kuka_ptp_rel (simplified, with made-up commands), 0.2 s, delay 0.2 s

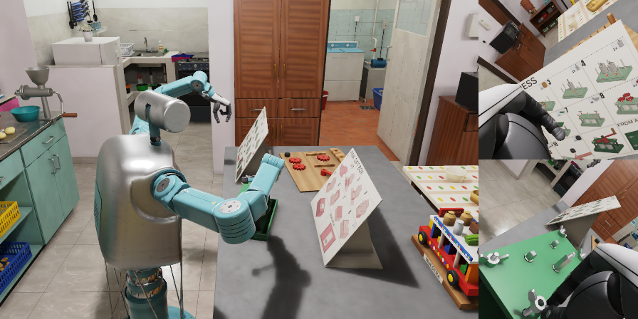R joints 139 77 -114 124 120 -57 -24, 417 -229 162, 3 8 -100, 40 91 9, 0, tips 16 39 124, 16 53 126, 6 45 63. L joints 147 67 -103 109 92 -84 41, 498 327 283, 0 0 -100, -100 1 0, 15, tips 15 -25 124, 15 -68 125, 6 -44 74. Torso joints 227. Base. Camera -164 -1285 854, 38 83 -41, 91 -42 -1

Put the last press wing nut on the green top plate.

R: PTP_REL {A1 -0.34, A2 0.04, A3 -0.12, A4 0.10, A5 -0.28, A6 0.32, A7 -0.08}
